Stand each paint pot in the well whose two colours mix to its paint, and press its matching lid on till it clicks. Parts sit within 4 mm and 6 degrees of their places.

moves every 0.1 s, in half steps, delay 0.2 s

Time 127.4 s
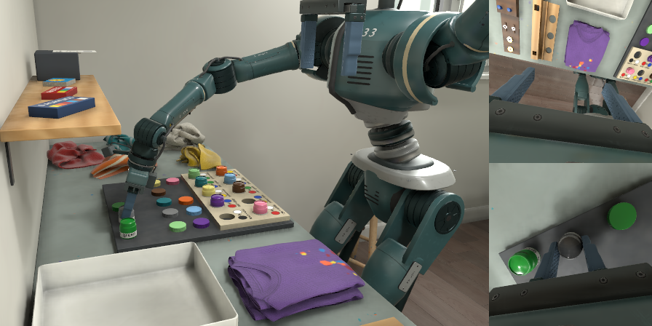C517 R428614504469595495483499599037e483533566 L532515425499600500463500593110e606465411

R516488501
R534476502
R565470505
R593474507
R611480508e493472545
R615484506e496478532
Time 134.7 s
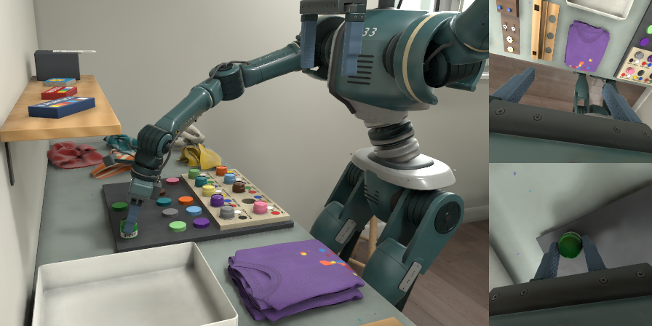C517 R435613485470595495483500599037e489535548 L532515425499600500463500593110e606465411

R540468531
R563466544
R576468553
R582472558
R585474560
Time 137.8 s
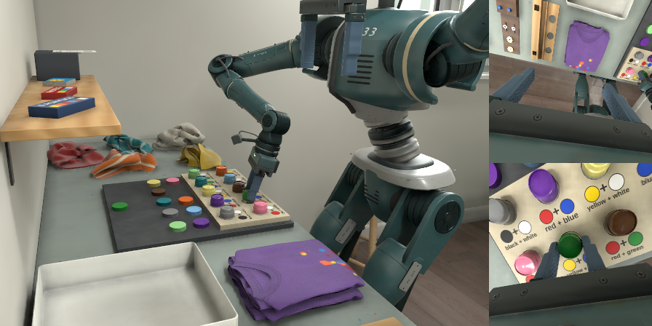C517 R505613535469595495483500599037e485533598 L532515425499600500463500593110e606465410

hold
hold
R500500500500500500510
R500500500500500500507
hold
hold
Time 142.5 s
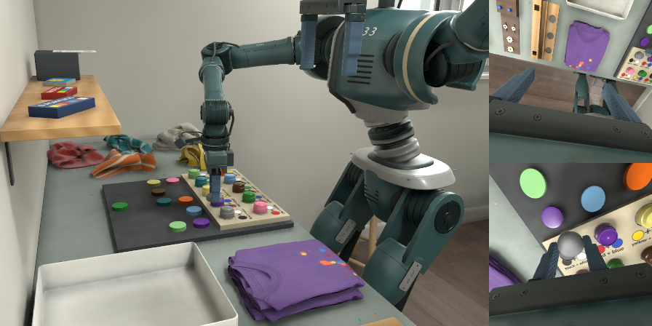C517 R487604509500600500483500599039e480524580 L532515425499600500463500593110e606465410

hold
R502504500
R500500500
hold
hold
R498504500
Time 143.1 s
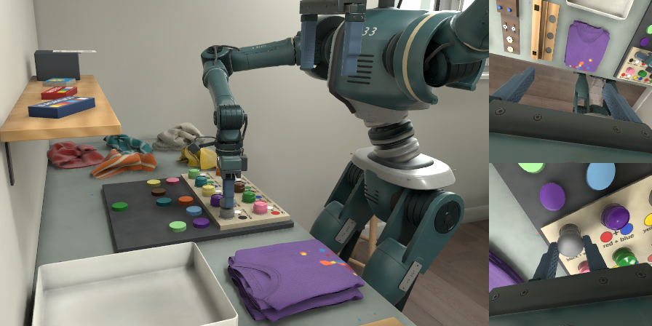C517 R492606508500600500483500599039e481525579 L532515425499600500463500593110e606465410

R498510500
R500514500
R500516500
R500518500
R500520500
R500520500
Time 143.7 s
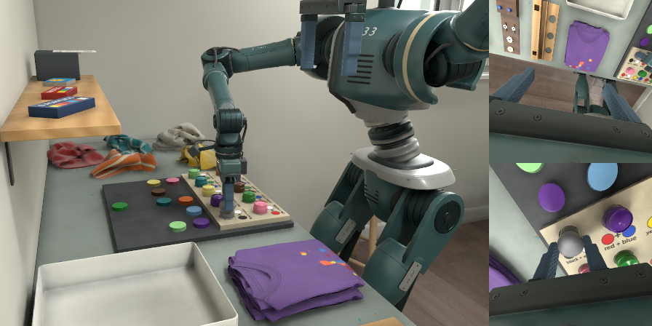C517 R492609508500600500483500599039e481527578 L532515425499600500463500593110e606465410

R500524500
R500526500
hold
hold
hold
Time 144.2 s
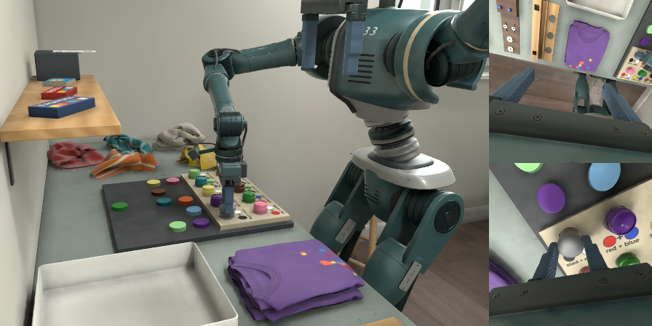C517 R492611508500600500483500599040e481528578 L533515425499600499463500593110e606465410

R502510502
R502500502500500500510
R502498502500500500507
R500494500
hold
R500496500
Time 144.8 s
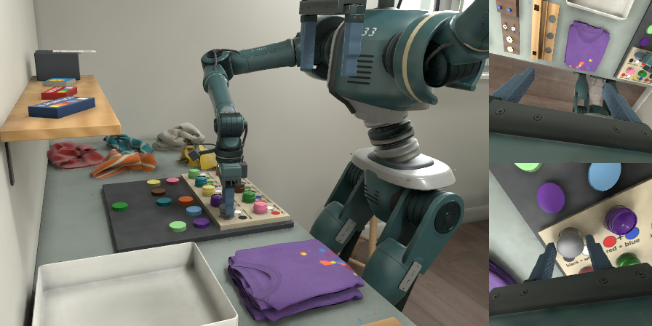C517 R492611508499600500483500599046e481528578 L532515425499600500463500593110e606465410

R500486500
R500476500
R500482500
R500496500
hold
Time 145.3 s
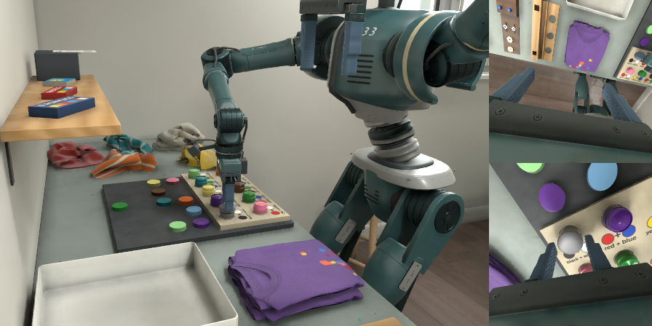C517 R492607508499600500483500599046e481526579 L532515425499600500463500593110e606465410

R500502500500500500467
hold
hold
hold
hold
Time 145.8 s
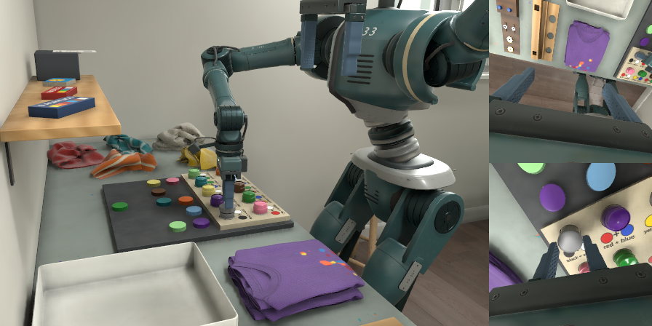C517 R492607508499600500483500599030e481526579 L532515425499600500463500593110e606465410

hold
R500502500
R500508500
R500516500
R500522500
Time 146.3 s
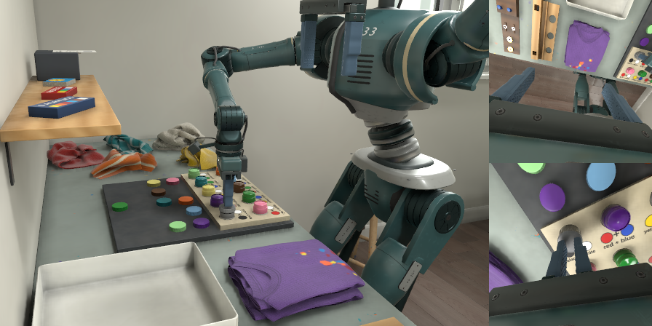C517 R492607508499600500483500599013e481526579 L532515425499600500463500593110e606465410

R500526500
R500532500
R500538502
R500540502
hold
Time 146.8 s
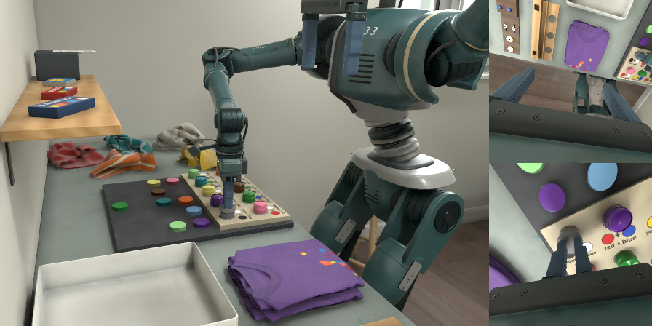C517 R492608508499600500483500599013e481527578 L533515425499600499463500593110e606465410

hold
R500516502
R498496500500500498540
R488486497500502498540
R473482490500502500540
R448488478
R423498467
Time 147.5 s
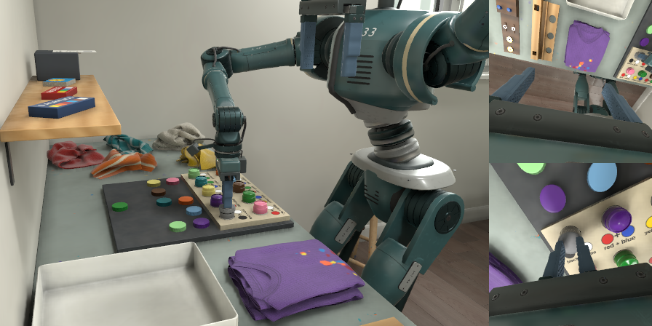C517 R490606508500600500484500599028e481526578 L532515425499600500463500593110e606465410

R409508464
R411516464
R424518469
R438520474
R459520483
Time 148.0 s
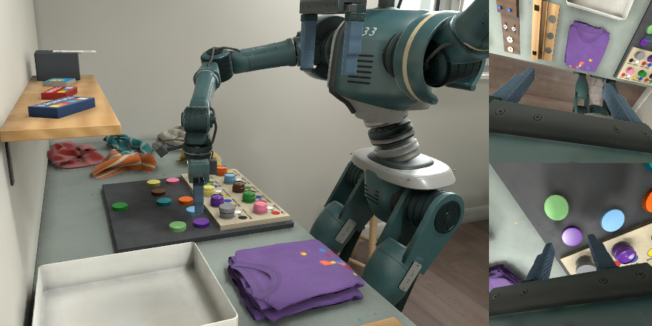C517 R470608499500600500484500599055e482528569 L532515425499600500463500593110e606465411

R477516492
R490508497
hold
hold
hold
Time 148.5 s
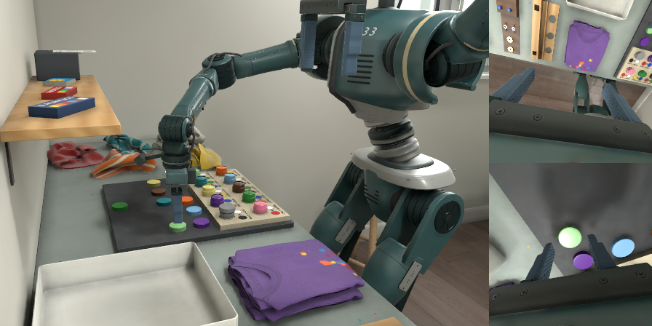C517 R462611496500600500484500599055e483530564 L532515425499600500463500593110e606465410

R500520500
R500536500
R502536500
R500524500500498500474
hold
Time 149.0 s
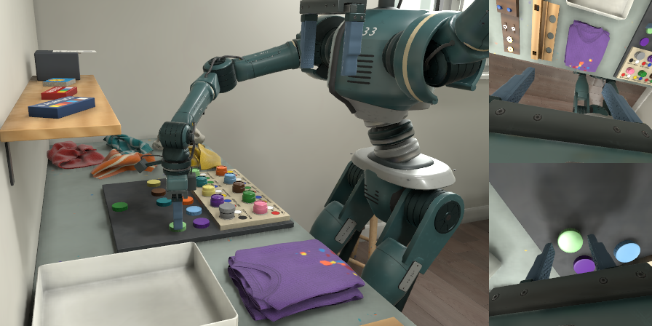C517 R462616496500600500484500599055e484532563 L532515425499600500463500593110e606465410

R500504502
R502500500
hold
R500500500
hold
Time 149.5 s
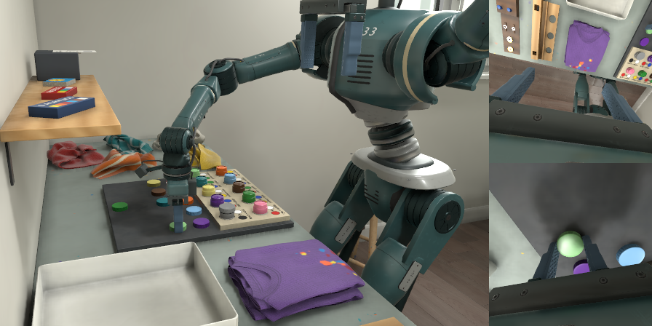C517 R462618496500600500483500599039e484534563 L532515425499600500463500593110e606465410

R500498502
R499486512
R500472530
R500464562
R501466592e485464595
R500470608e492464607
R500476612e502470606
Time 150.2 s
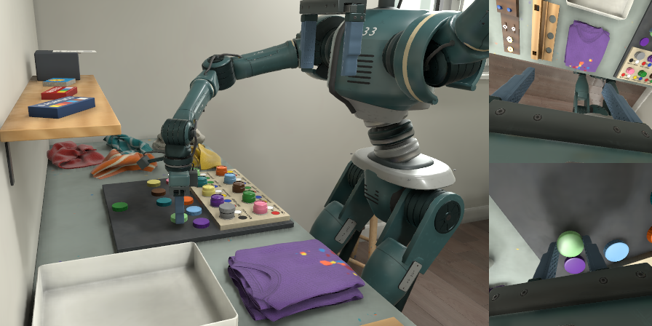C517 R462613503500600500483500599039e482530571 L532515424499600500463500593110e606465410

R500480614
R500484612
R502488612
R500490614
R500490614
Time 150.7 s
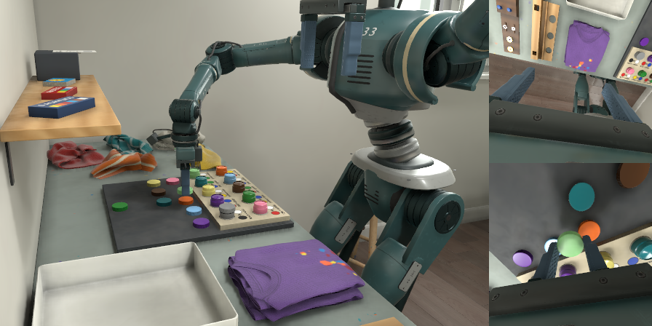C517 R462607533500600500483500599039e483523599 L532515425499600500463500593110e606465410

R500492614
R500496614
R500498612
R499502600
R500506584
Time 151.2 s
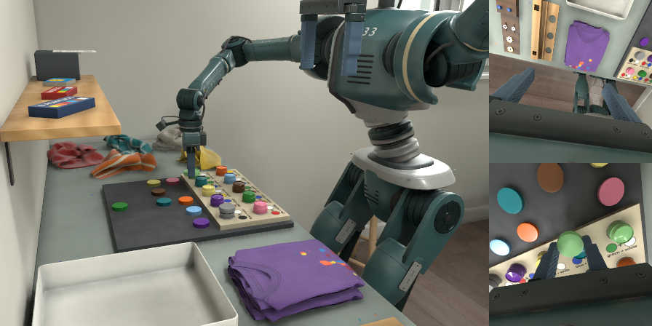C517 R462605563500600500483500599039e495519624 L532515425499600500463500593110e606465410

R500508558
R500510534
R499506516
hold
hold
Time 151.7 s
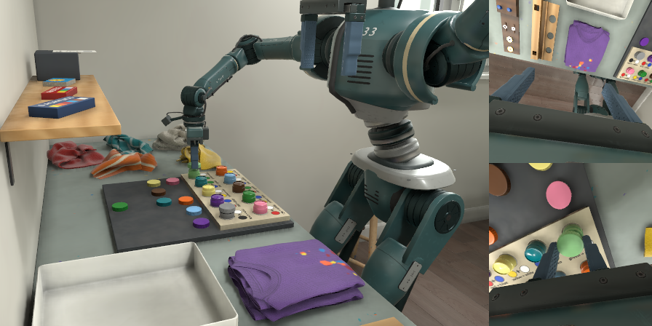C517 R462606582500600500483500599039e505518635 L532515425499600500463500593110e606465410

hold
hold
R500506498
R498510498
R498514500
R500516500e494498494
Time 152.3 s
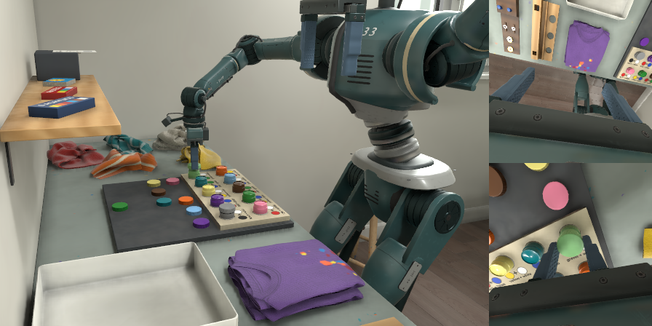C517 R462607583500600500483500599039e505518635 L532515425499600500463500593110e606465410

R502518500
R500518500
R500520500
R500524500
R500524500
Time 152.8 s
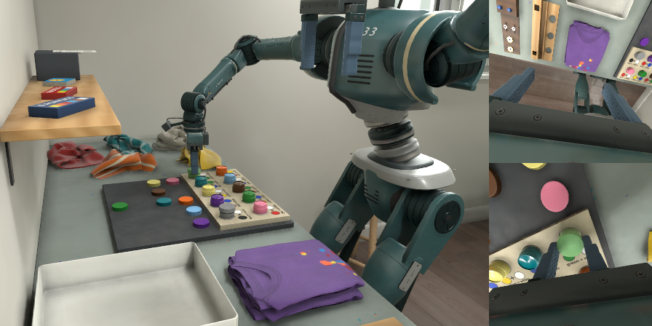C517 R462610583500600501483499599039e504519634 L533515425499600500463500593110e606465410

hold
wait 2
R500512500
R500504500498500500510
R500502500498500500507
hold
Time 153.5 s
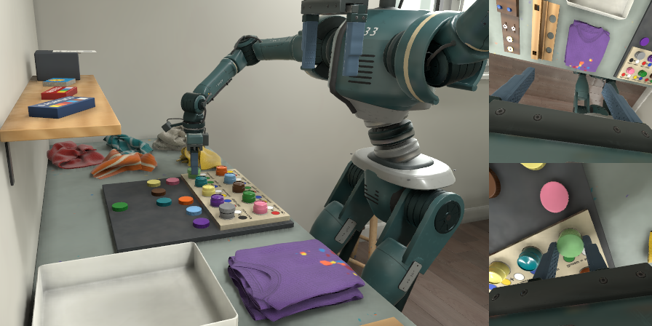C517 R461611583499600500483499599040e504519634 L532515425499600500463500593110e606465410

hold
R500498500500500500508
R490492497
R475484492
R447482482
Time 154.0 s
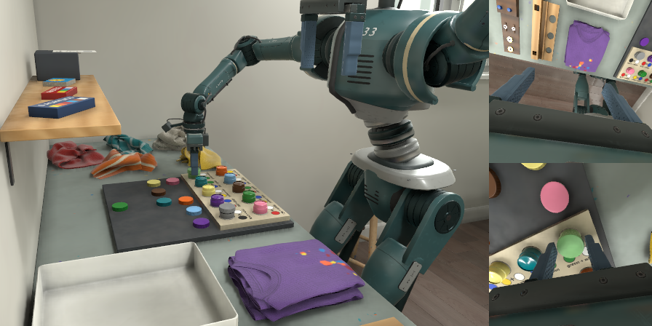C517 R461611583499600500483500599046e504519634 L532515425499600500463500593110e606465411

R422488474
R409496468
R409504468
R420508472
R436512479e463508438
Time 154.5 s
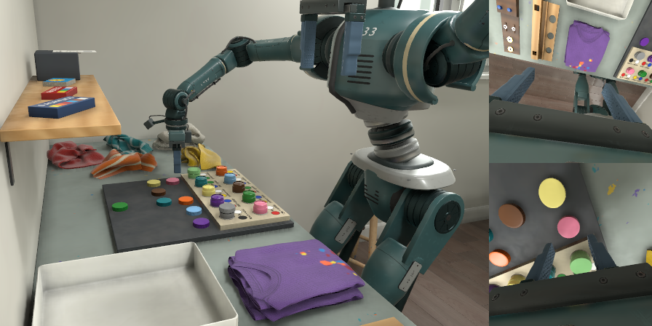C517 R446608578500600500483500599054e496520625 L532515425499600500463500593110e606465411

R457512487e477510458
R475510494e488512477
R492510499e495510490
Re498500496
hold
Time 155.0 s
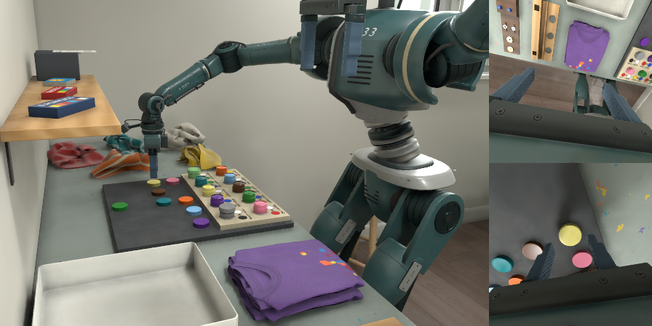C517 R432611573500600500483500599054e488523612 L532515425499600500463500593110e606465411

hold
R500518500
R500536500
R502538500
R500524502502500500475
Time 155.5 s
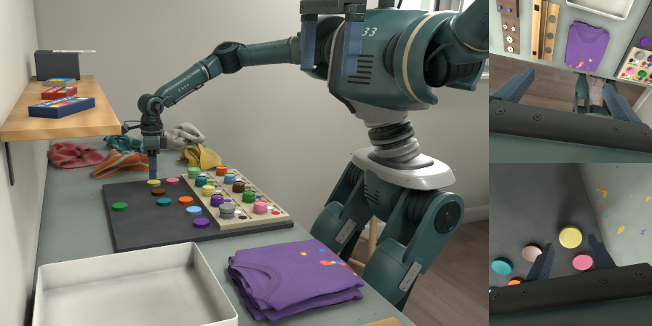C517 R431613573499600499483500599054e488525610 L532515425499600500463500593110e606465411

R502512502
R502504500500500500500
hold
hold
hold
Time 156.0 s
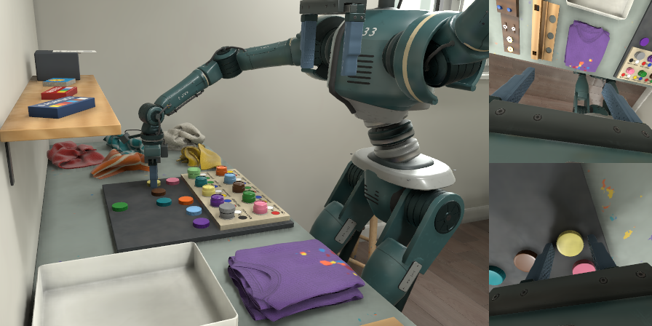C517 R432618573499600500483500599054e488527609 L532515425499600500463500593110e606465411

hold
hold
hold
R504484498
R514468493
R537456479
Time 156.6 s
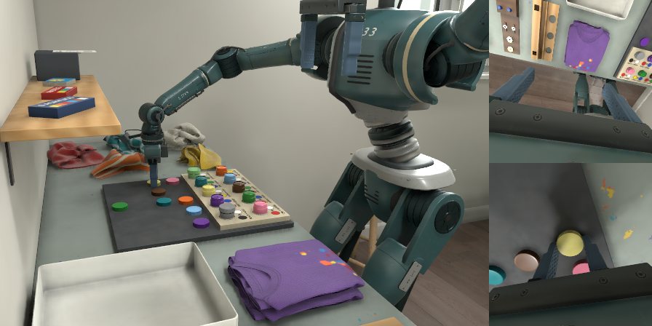C517 R432618573500600500483500599039e488527609 L532515425499600500463500593110e606465411

R562452465
R577458452
R584468448
R588478447
R588484447
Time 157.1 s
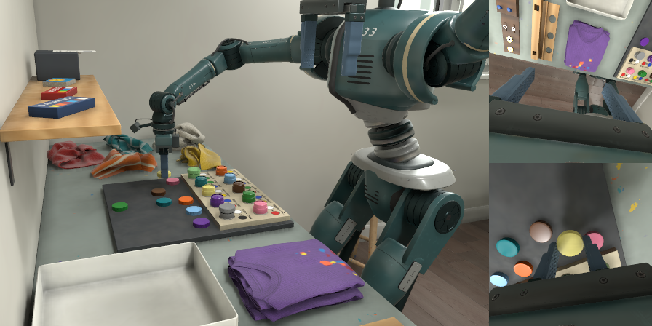C517 R445607564499600500483500599039e491520617 L532515425499600500463500593110e606465411

R588492445e496490494
R586498446
R577502452
R564508463
R542512475
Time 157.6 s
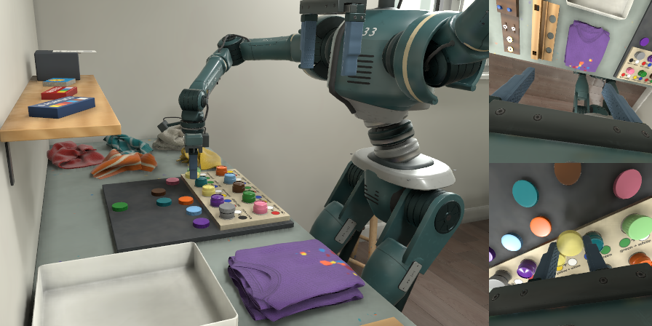C517 R469604550499600500483500599039e490518616 L532515425499600500463500593110e606465411

R523512486
R510508495
hold
hold
hold
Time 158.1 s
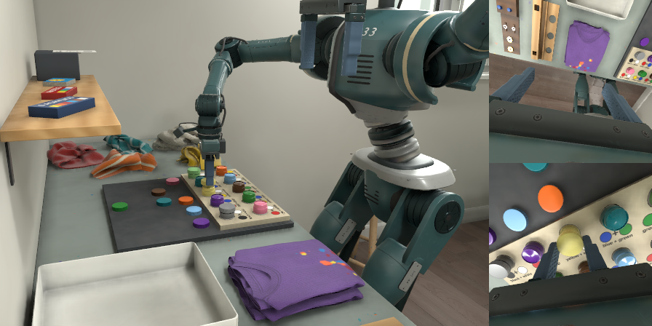C517 R477606546500600500483500599039e489520614 L532515425499600500463500593110e606465411

R498504500
R498510500
R500514500
R500516500
R500518500
R500520500
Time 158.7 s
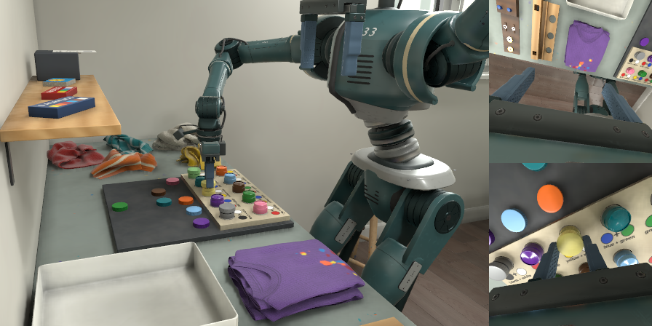C517 R477608546500600500483500599039e488521613 L532515425499600500463500593110e606465411

R500520500
R500524500
R500526500
hold
hold
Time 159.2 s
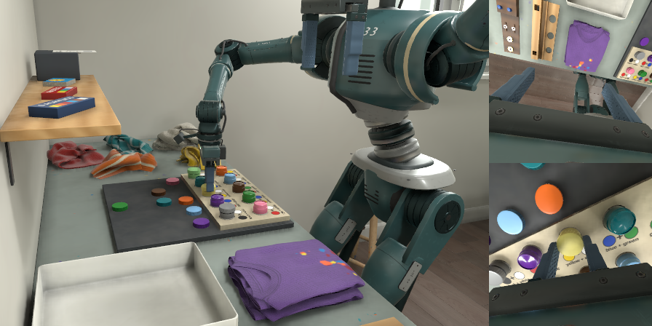C517 R477611546499600500483500599040e488522612 L533515425499600500463500593110e606465410

hold
R500512500
R502504500500500498510
R502502500500500498507
hold
hold
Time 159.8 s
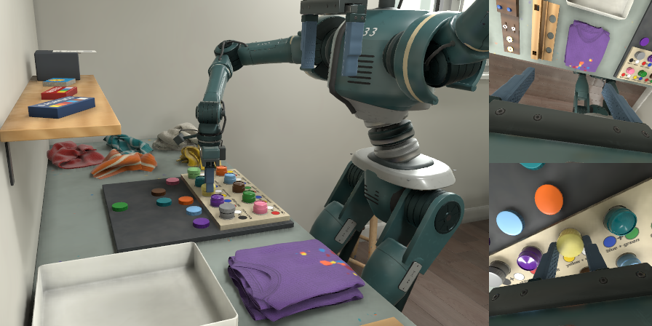C517 R477611546499600500483500599040e488522612 L532515425499600500463500593110e606465410

R498496500500500500508
R492484499
R482472495
R453468483
R424476473
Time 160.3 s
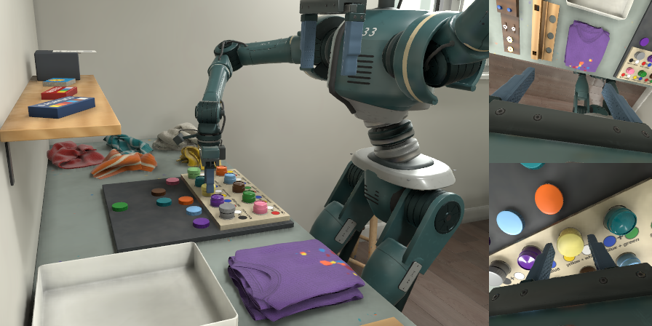C517 R476609545500600500483500599054e488521612 L532515425499600500463500593110e606465411

R405494467
R403510467e478506439
R416522470
R432524475
R455524485
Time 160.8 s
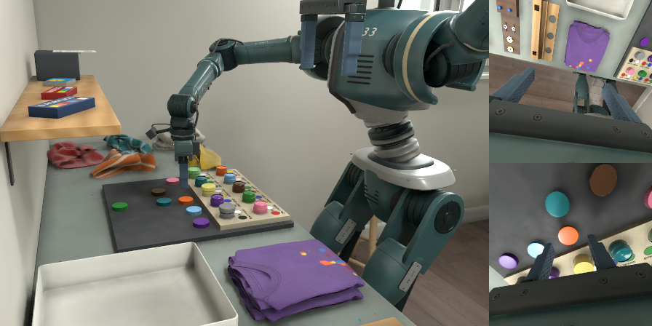C517 R455607538500600500483500599054e483522599 L532515425499600500463500593110e606465411

R475518492
R490510497
R498504500
hold
hold
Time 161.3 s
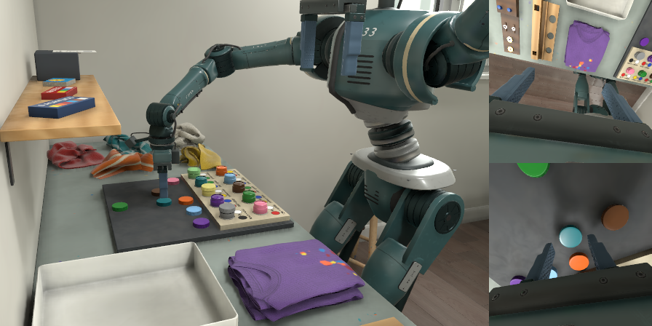C517 R446611535500600500483500599054e482525594 L532515425499600500463500593110e606465411

R500520500
R500536500
R502536500
R502524500500500500475
R502512500
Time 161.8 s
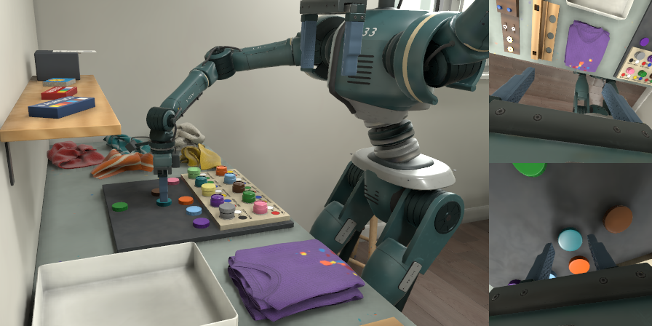C517 R446616535500600500483500599054e482528592 L532515425499600500463500593110e606465411

hold
R500502502
hold
hold
hold
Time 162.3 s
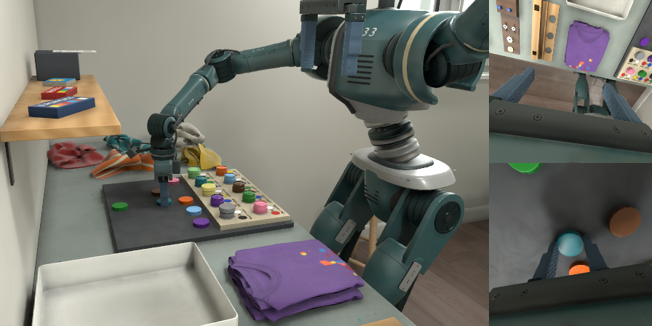C517 R447618535500600500483500599039e483529592 L532515425499600500463500593110e606465411

hold
R502486504
R507470510
R520452525
R537446543
R551452563
R557464570
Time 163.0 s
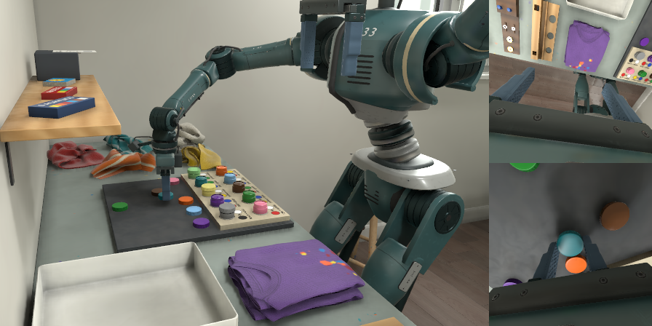C517 R449612538500600500483500599039e483525597 L532515425499600500463500593110e606465411

R559478574
R557488574e542484577
R551498565e539488563
R542506551e534492550
R527512534
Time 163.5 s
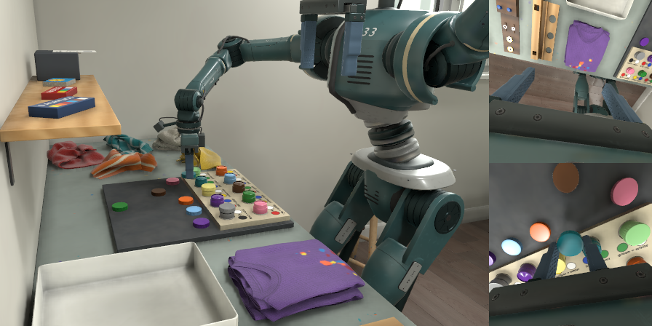C517 R464604558500600500483500599039e494518622 L532515425499600500463500593110e606465411

R515512519
R507508508
R502504502
hold
hold
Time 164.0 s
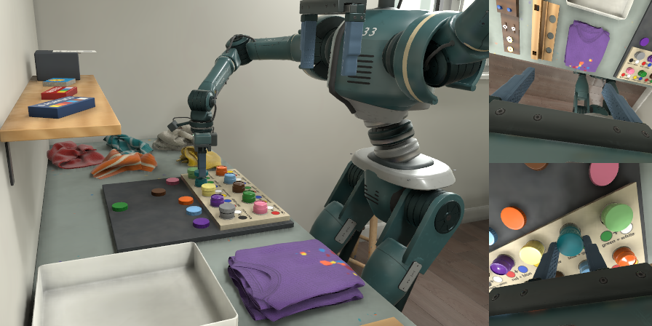C517 R470606564500600500483500599039e497518627 L532515425499600500463500593110e606465410

R498506500
R498510500
R500514500
R500516500
R500518500
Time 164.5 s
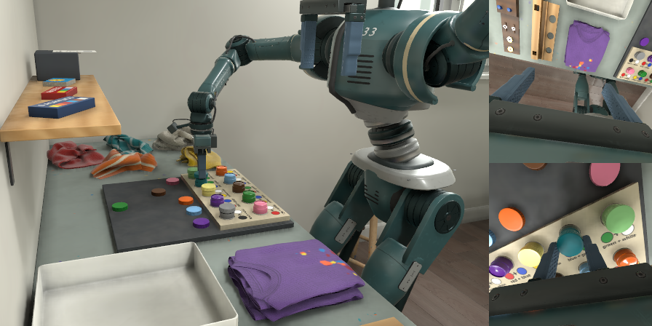C517 R469608564500600500483500599039e497519626 L532515425499600500463500593110e606465410

R500520498
R500520500
R502524500
R502526502
hold
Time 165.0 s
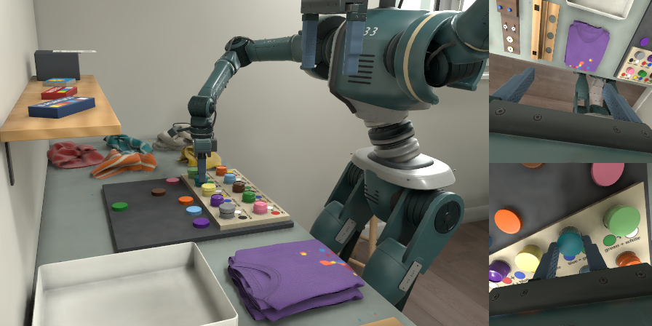C517 R469610564499600500483500599039e496520625 L533515425499600500463500593110e606465411

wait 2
R502512500
R502504500500500498510
R502504500500500498507
R500502500
hold
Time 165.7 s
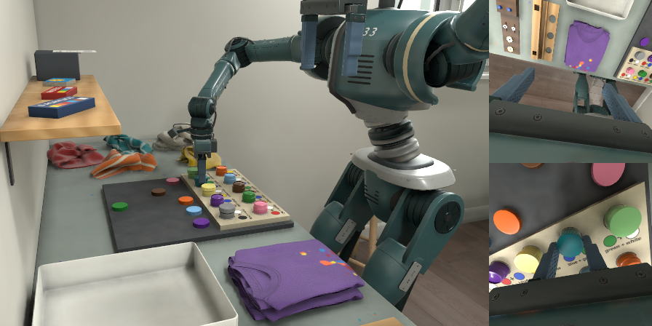C517 R469611564500600500484500599042e496520625 L532515425499600500463500593110e606465410

R498496500498500500508
R494482498
R481468493500500500500
R451464484
R422470474
